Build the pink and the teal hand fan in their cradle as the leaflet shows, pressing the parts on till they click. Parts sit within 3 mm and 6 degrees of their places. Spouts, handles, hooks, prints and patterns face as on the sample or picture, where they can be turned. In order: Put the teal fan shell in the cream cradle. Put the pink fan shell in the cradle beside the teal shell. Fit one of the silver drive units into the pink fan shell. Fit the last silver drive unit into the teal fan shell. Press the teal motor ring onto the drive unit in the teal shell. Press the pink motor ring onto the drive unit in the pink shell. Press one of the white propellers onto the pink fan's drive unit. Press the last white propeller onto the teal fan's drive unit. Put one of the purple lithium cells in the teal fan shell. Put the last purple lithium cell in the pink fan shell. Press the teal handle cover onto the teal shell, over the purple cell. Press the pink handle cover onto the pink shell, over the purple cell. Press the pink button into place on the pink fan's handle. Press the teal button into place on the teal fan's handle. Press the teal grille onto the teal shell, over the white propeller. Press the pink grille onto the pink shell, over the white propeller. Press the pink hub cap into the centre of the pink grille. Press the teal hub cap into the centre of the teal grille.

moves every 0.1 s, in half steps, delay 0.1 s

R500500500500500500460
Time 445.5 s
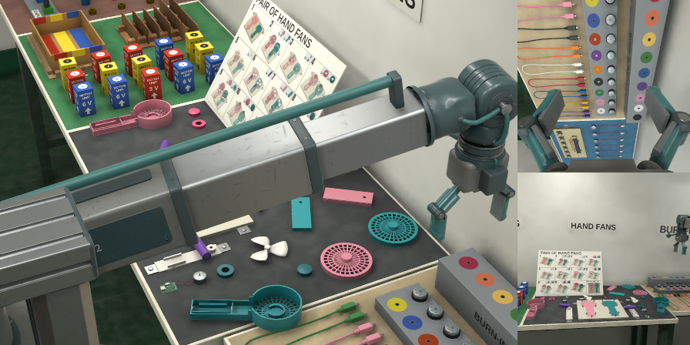C535 R574698504500600500591500541096e550645497

R490502502500496500460
R477504508500492500460
R454510515500484500461
R431516523500474500500
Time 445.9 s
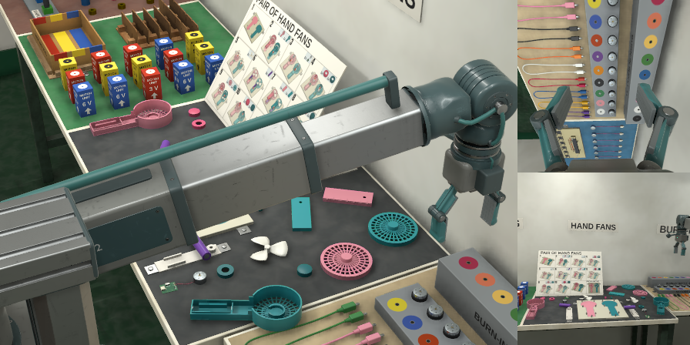C535 R571698505500600500590500544066e547646498

R409528531500466500500
R391538537500460500500
R382548539500456500500
R378556541500456500500
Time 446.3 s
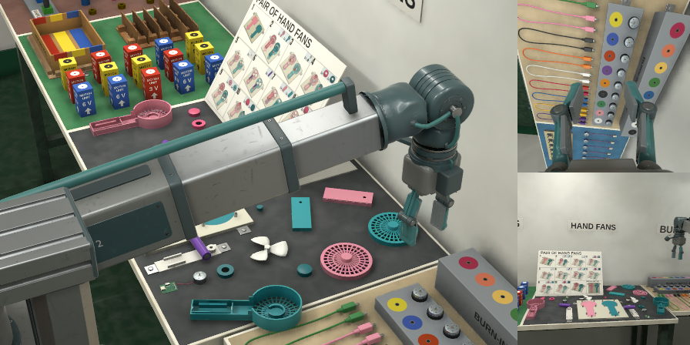C535 R554704510500600500578500563052e531651502

R380562540500456500500
R382566539501456502500
R385568537501456502500
R389570536500458500500
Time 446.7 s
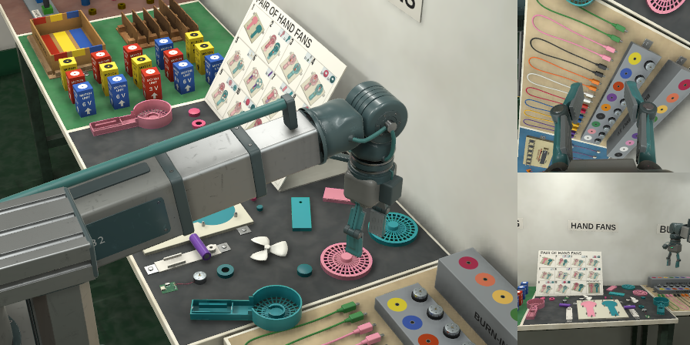C535 R534715517500600500559500581052e511661507

R401566533500464500500
R416558528500470500500
R441540520501478502500
R467522511
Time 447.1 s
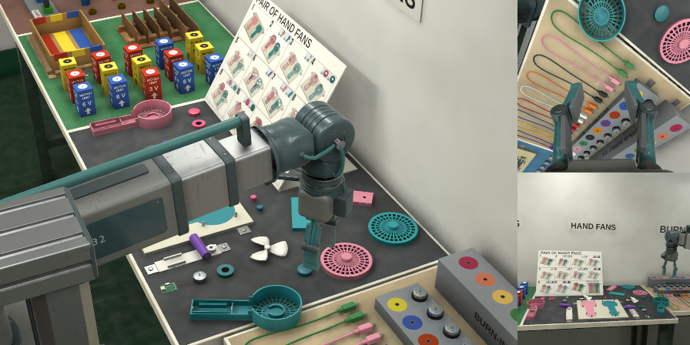C535 R519725522500600499543500591052e497670510

hold
hold
hold
R486504502500496500500
R468512508500488500500
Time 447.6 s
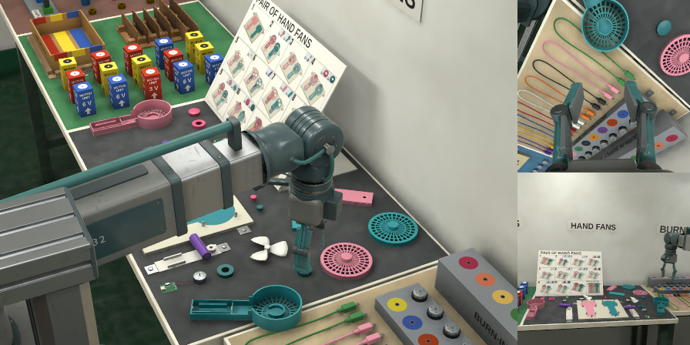C535 R517726523500600500540500591052e495671510

R443530515497478499500
R423550520497470499500
R408574525496464500500
R403590525496462502500
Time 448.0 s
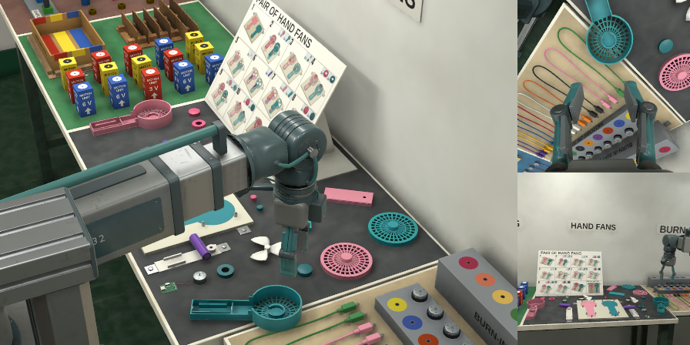C535 R507732525500600499528501596052e484677513

R410594524498464501500
R421588521498470501500
R440570514498478501500
R459552510500484500500
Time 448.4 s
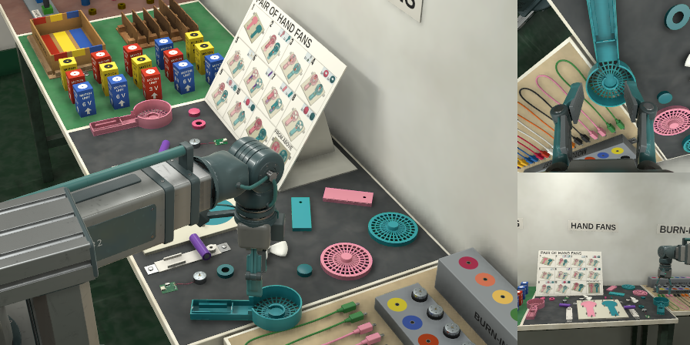C535 R492748529501600497508503600052e472689516

R478530506
R490512502500496500500
hold
R500500500
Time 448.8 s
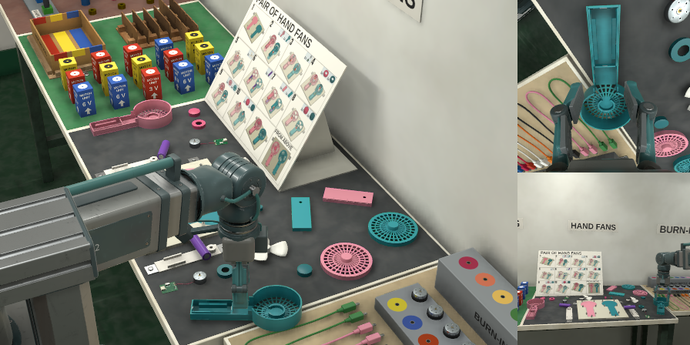C535 R488753530501600496503504600052e469692516

hold
hold
R500508500
R499518503
R499532503
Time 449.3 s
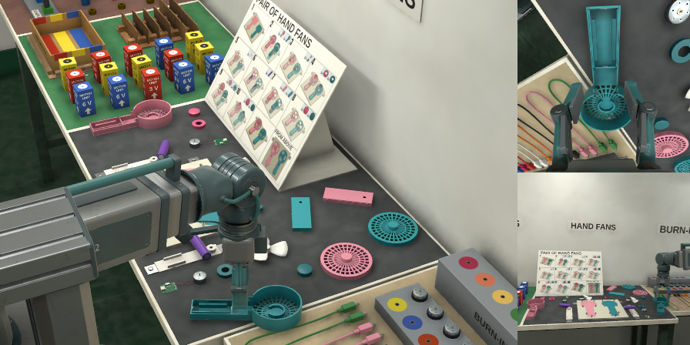C535 R488754530501600496503504600052e469693516

R499540503
R498538501501500502500
R500530500
R499522498
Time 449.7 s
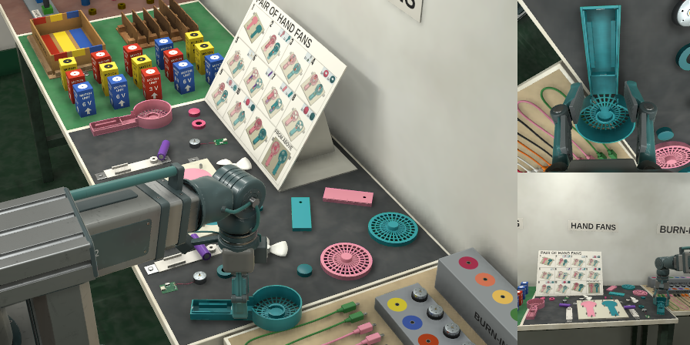C535 R488760531500600496503504600052e470697517

R499516498
R500510500
hold
hold
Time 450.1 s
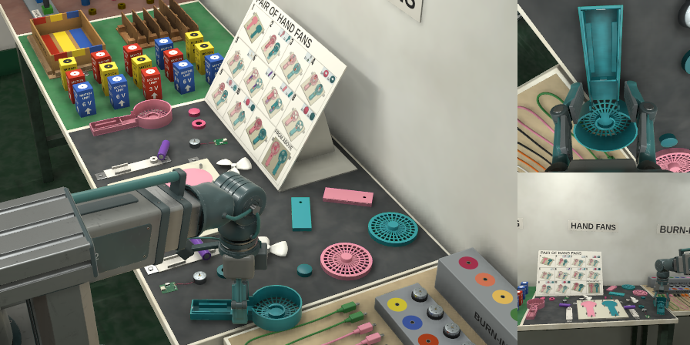C535 R488762530500600497503503600052e470699517

R500502500500500500481
hold
hold
hold
hold
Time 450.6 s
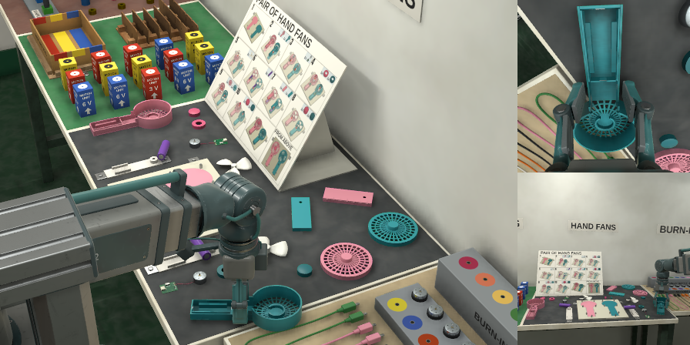C535 R488762530500600497503503600038e470699517

hold
hold
R500500500500500500496
hold
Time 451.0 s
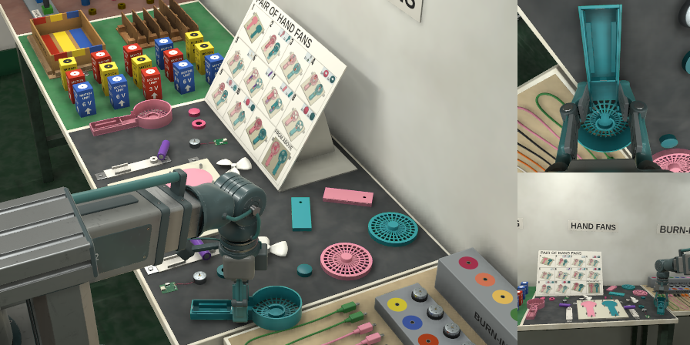C535 R488762530500600497503503600036e470699517

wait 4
R499484503
R497468508
R486454531502494499500
R474450558502488499500
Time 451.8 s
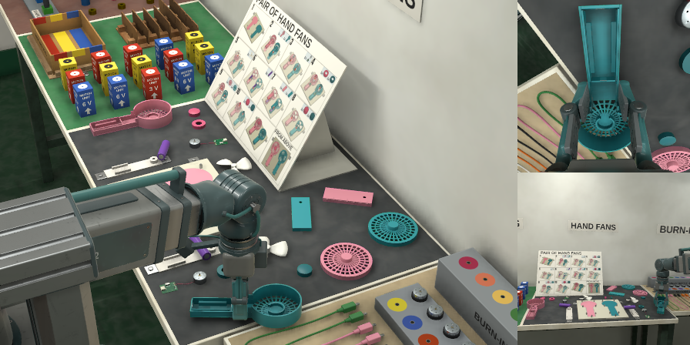C535 R488759531500600497503503600035e469696518

R459464594502480499500
R449480618502476499500
R443494634503474501500
R440498638503474501500
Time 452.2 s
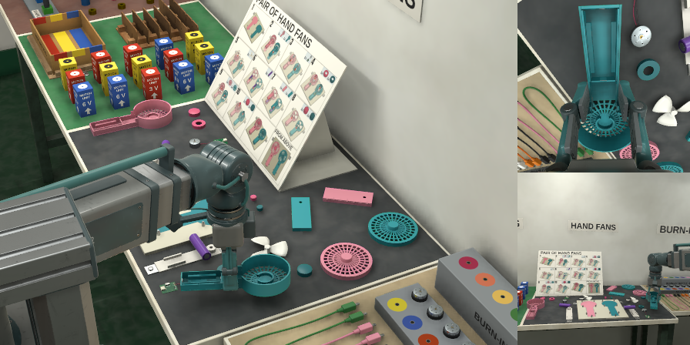C535 R481754547501600497492503600035e463692532

R441500639503472503500
R440500638503472503500
R440500638503472501500
R441500635503472501500
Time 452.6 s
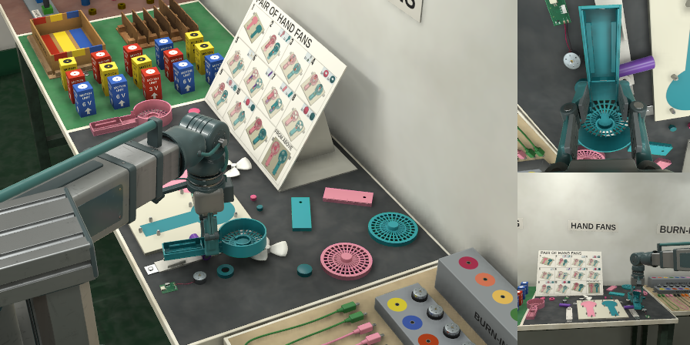C535 R471753570501600499476501597035e457693553

R445502624503476501500
R453506608503478501500
R465514578503484501500
R479520549
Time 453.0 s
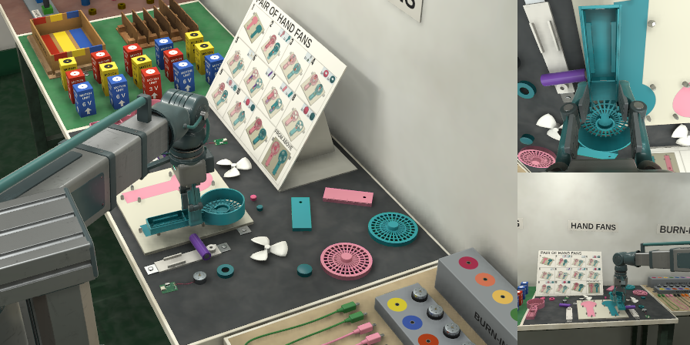C535 R462754591501600500462501593035e451694570

R489516525501496502500
hold
hold
hold
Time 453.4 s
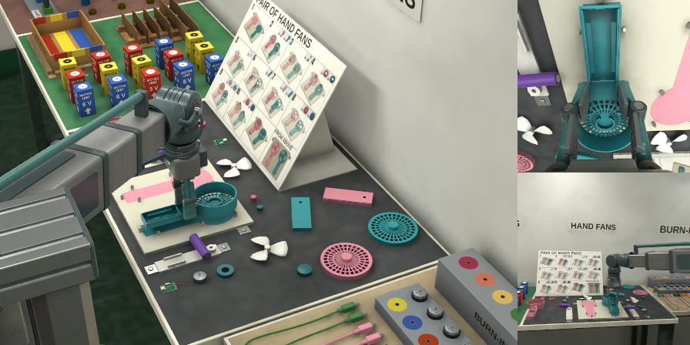C535 R460756595500600500460500591035e450696573

R497502499500498500500
R494502501
hold
R495502503500498500500
R496506502
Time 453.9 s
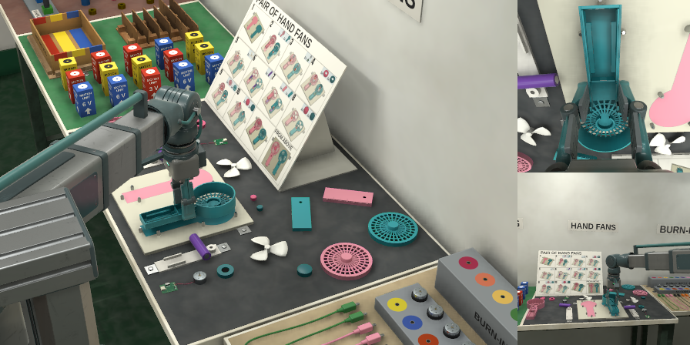C535 R459757595500600500459500591035e449696573

R498510501
R498512501
R500514500
R500514500
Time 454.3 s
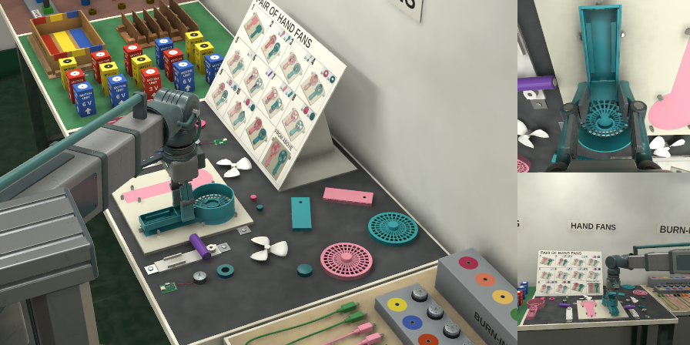C535 R459758596500600500458500591035e449697573

R500514500
R500512500
R500508500
hold
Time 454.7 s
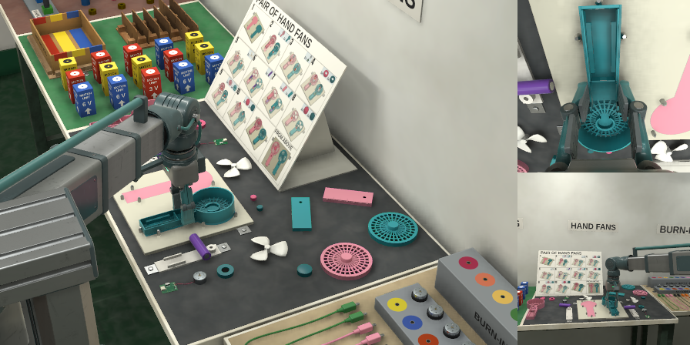C535 R459761596500600500458500591035e449699573

hold
hold
R500500500499500498510
hold
hold
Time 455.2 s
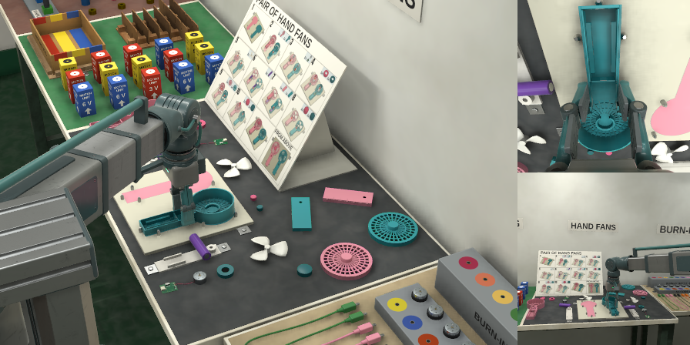C535 R459761596500600500458500591039e449699573

hold
hold
hold
R500482500
R500462500
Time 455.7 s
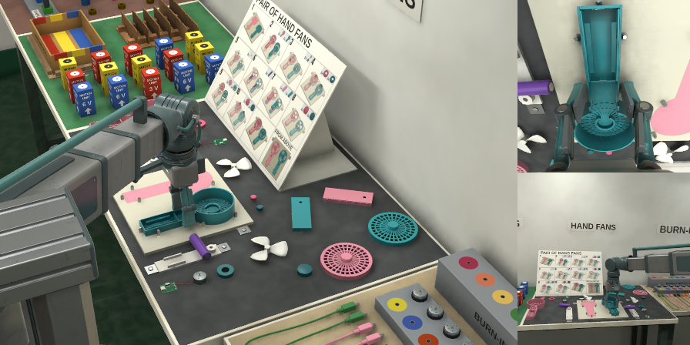C535 R459760596500600500458500591046e449699573

R497436508
R490422522500500500506
R475436560
R459464598
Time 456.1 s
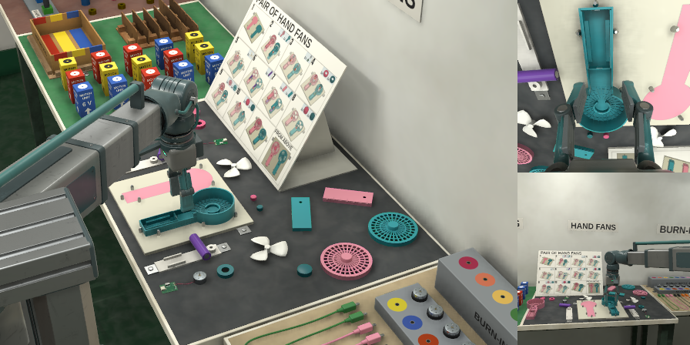C535 R457749599501600500458500591048e448689576

R446488626500502500500
R441498639
R439500640
R439500640
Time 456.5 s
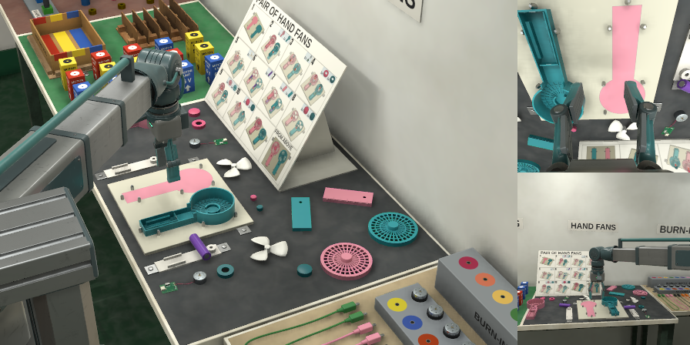C535 R448747621501600500459501591052e440688598

R439500640
R439500640501502502500
R441500639
R441500639
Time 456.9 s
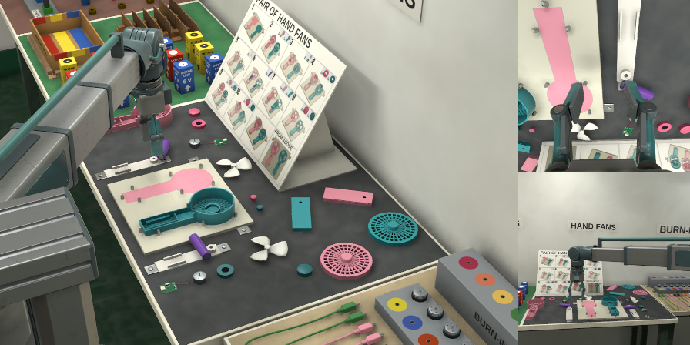C535 R438747645500600499460501591052e433688621

R439500640
R440500642
R439500640
R442502637502502499500
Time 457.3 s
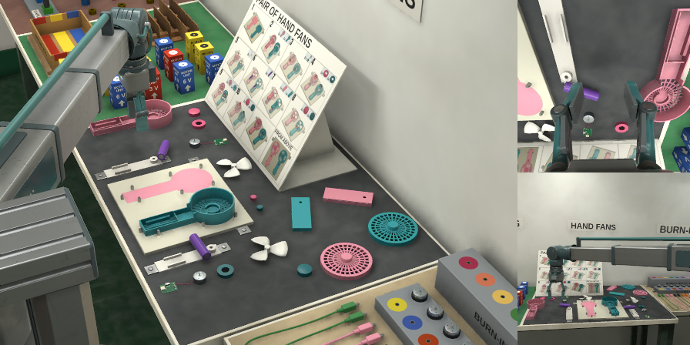C535 R428747669500600499460501592052e424689645

R448516621
R458530601
R472542568
R484540538
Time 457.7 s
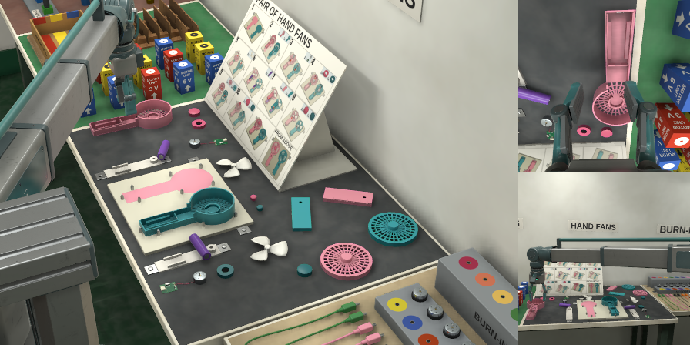C535 R420751687501600500460500592052e417692662

R493528514501500502500
hold
hold
R500502500
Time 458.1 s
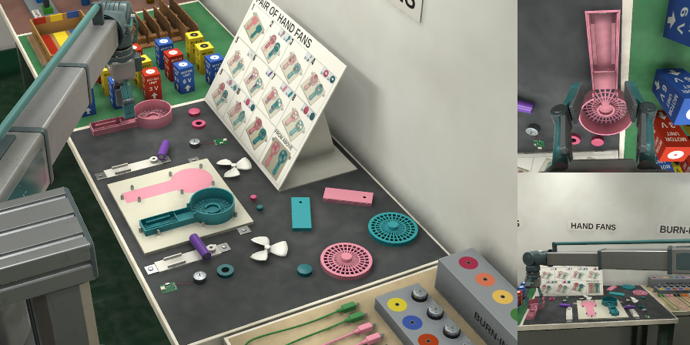C535 R419755689500600500461500592052e417695664

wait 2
R501506502
R502514504
R502524504
R502530504
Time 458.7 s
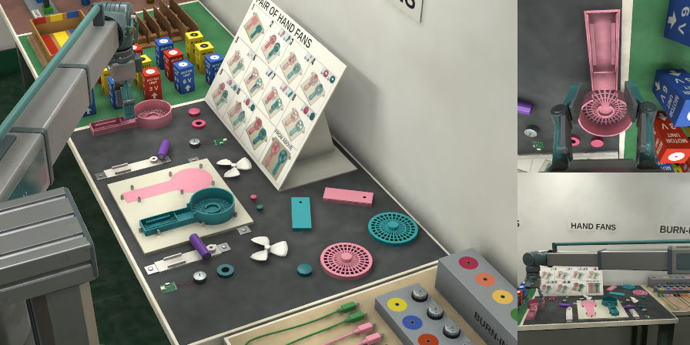C535 R419756689500600500460500592052e417697665

R501530502
R501526502
R500520500
R500516500
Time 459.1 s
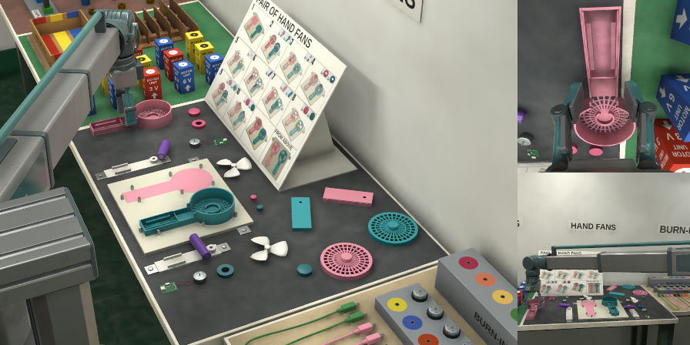C535 R419761690500600500460500592052e417701665

R500512500
hold
hold
R500500500500502500481
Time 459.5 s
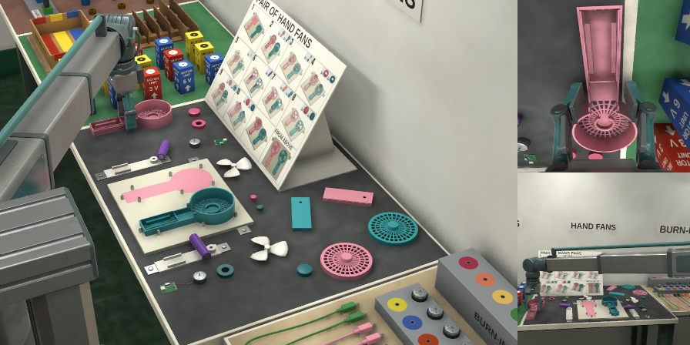C535 R419763690500600500460500592052e417703665

hold
hold
hold
hold
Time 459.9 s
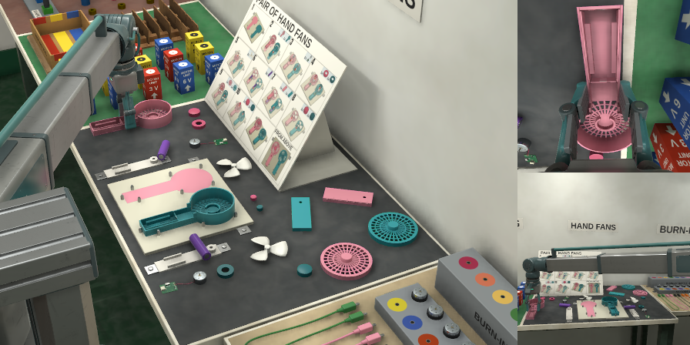C535 R419763690500600500461500592037e417703665

hold
hold
hold
R501484497
R505468491
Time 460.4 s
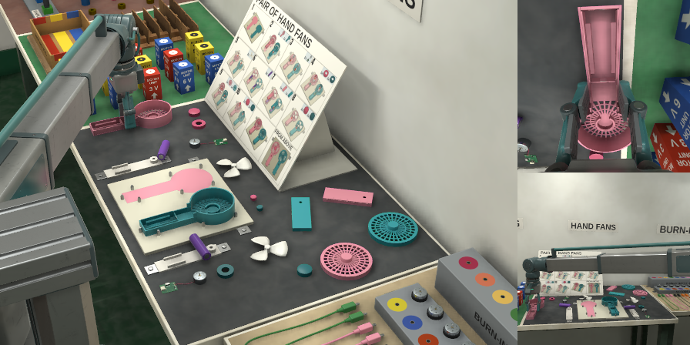C535 R419763690500600500461500592036e417702665

R514452467
R526450437500498500500
R539462403
R549478376
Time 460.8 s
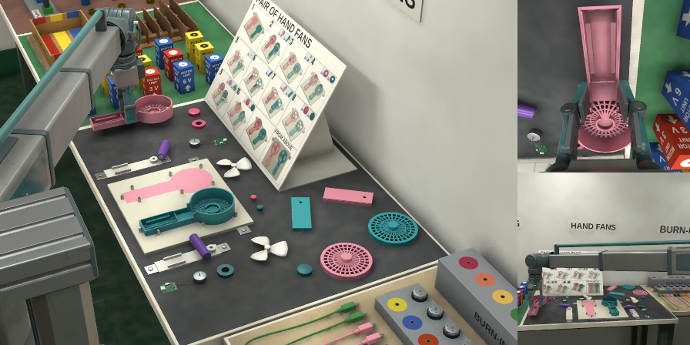C535 R422756683500600500461500592036e420695656

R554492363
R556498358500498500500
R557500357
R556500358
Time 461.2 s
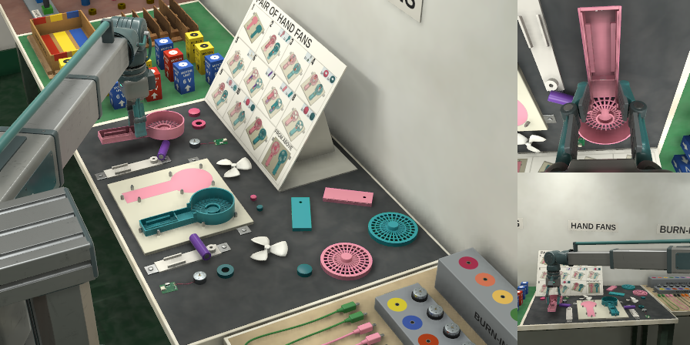C535 R431754661500600501460499592036e428694633

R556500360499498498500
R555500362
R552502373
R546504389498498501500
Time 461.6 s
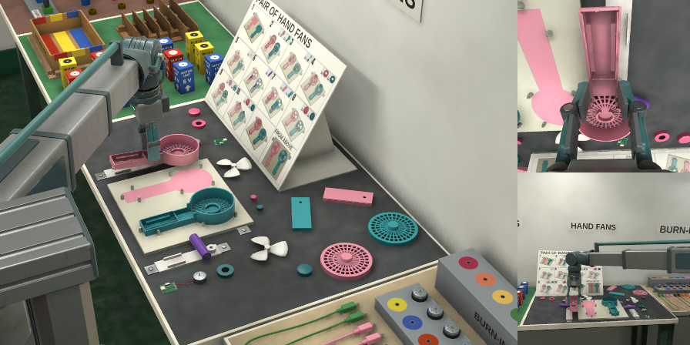C535 R441754637500600501459499591033e435694610

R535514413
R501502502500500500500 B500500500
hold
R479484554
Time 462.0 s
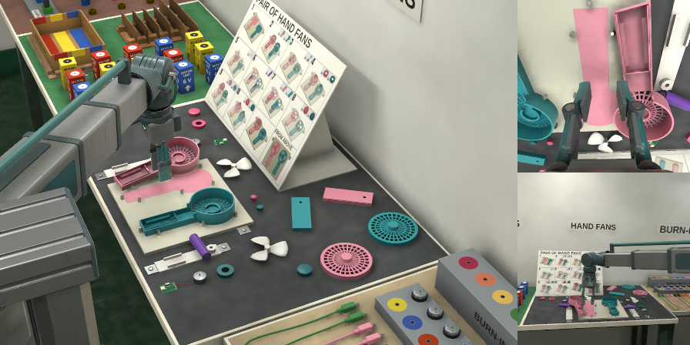C535 R444754628500600503458497591033e437693604

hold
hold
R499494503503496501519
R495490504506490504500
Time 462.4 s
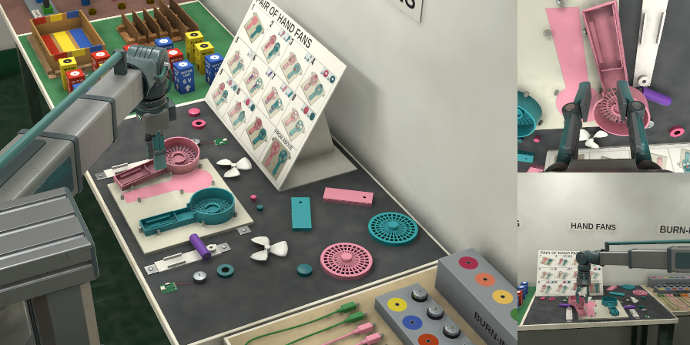C535 R443752632500600504458496591033e436693606

R496488506514480507500
R494492507519474509500
R493498508519474509500
R494502507517478508500
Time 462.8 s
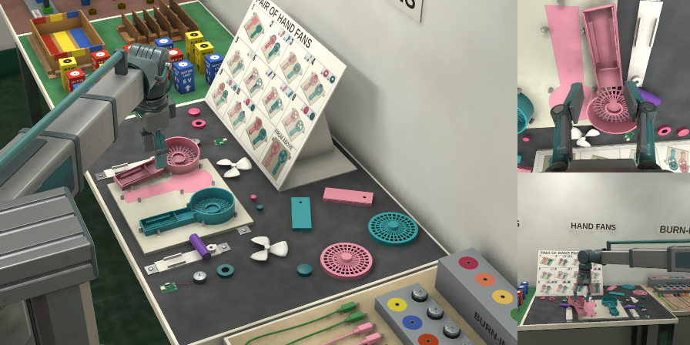C535 R442751634495599512449488585052e438692603

hold
hold
hold
R500500500500498500500
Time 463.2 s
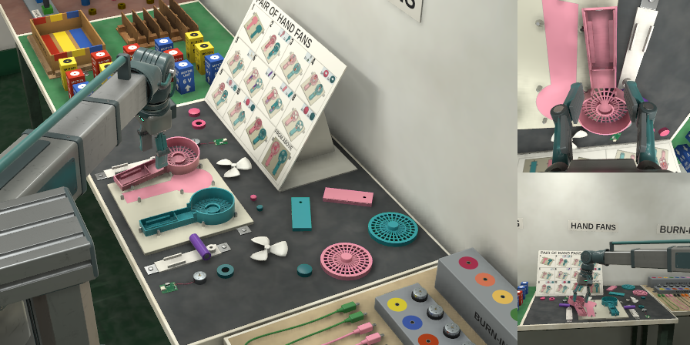C535 R441751634492598517443482580052e439692601

hold
hold
hold
R498506501501500502500
R498514501503500501500
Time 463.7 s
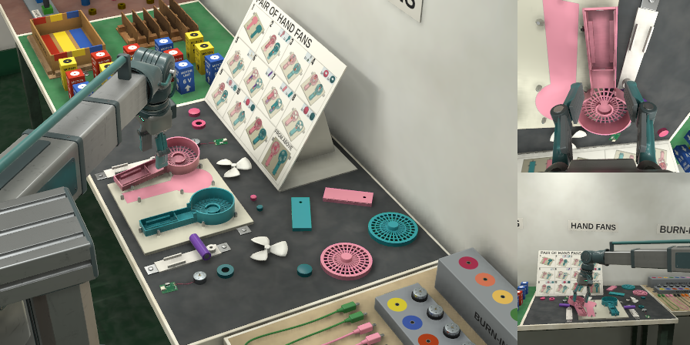C535 R441751634491598517442482579052e439693601

R498524501
R499528503503500501500
R497530503503500501500
R498526505
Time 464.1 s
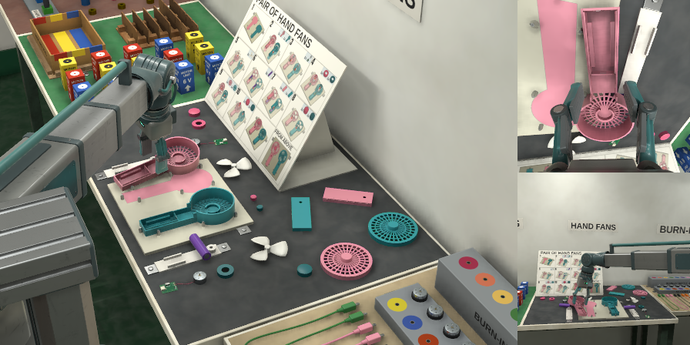C535 R441756635491598518442480579052e439696601

R497522503
R499516503
hold
R498506501
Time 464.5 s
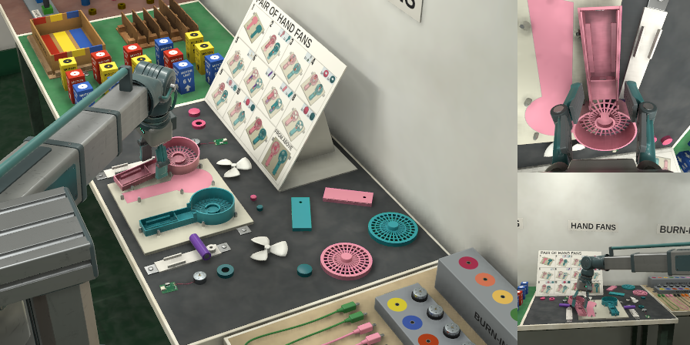C535 R441759635491598519442479579052e439699601

hold
R500502500500500500481
hold
hold
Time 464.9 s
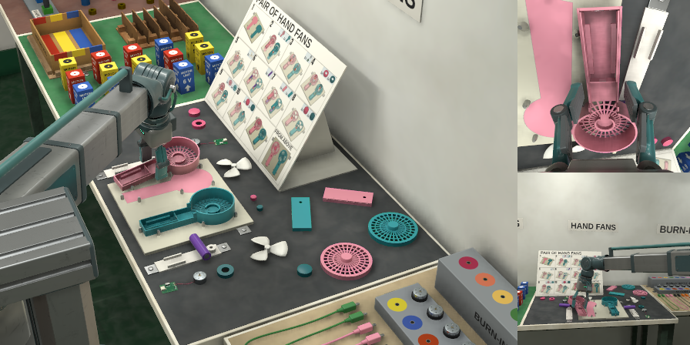C535 R440759635491598519442479579050e439699601

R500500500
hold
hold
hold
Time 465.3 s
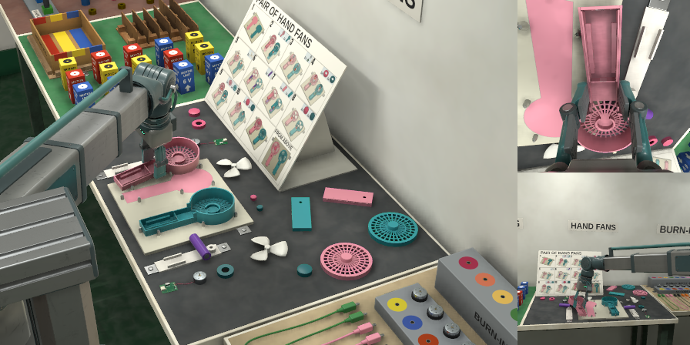C535 R440759635491598519442479579036e439699601

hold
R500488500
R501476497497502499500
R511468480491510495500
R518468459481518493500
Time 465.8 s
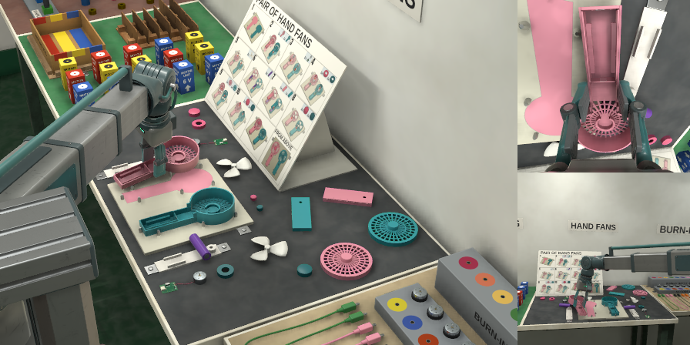C535 R441757635491598518443480580036e439697601

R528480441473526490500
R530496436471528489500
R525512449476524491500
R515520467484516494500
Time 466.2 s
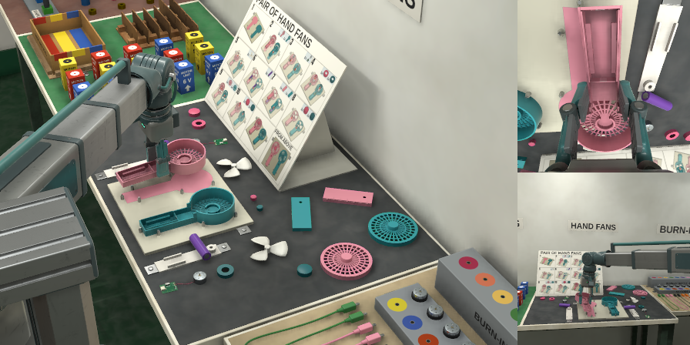C535 R445754626498600505454495589037e439694599

hold
R502510495
hold
hold
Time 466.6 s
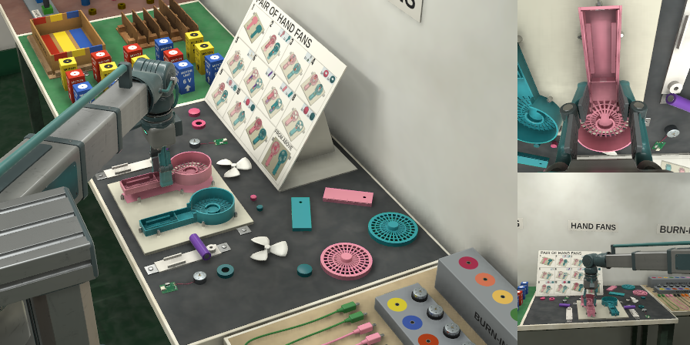C535 R446756623500600500458500591036e439696599

R500500500
hold
R500502500
R500506500
R500510500
R500514500
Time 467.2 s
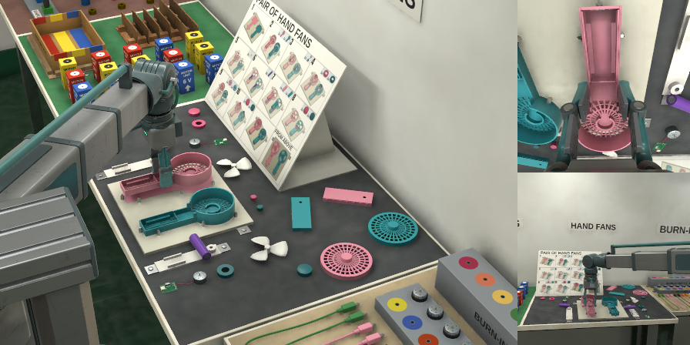C535 R446757623500600500458500591035e439697599

R500516500
R500516500
R500516500
R500514500
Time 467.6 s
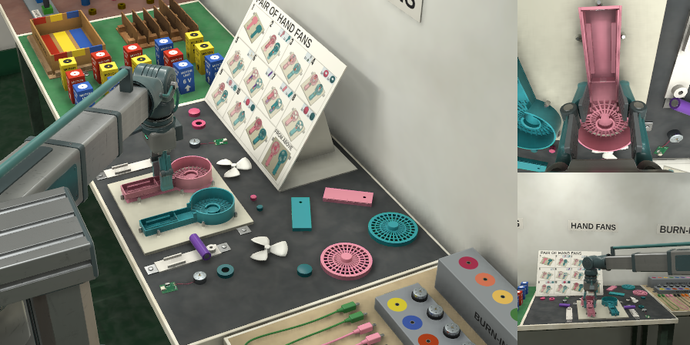C535 R446760623500600500458500591036e439699599

hold
R500504500
hold
hold
R500502500
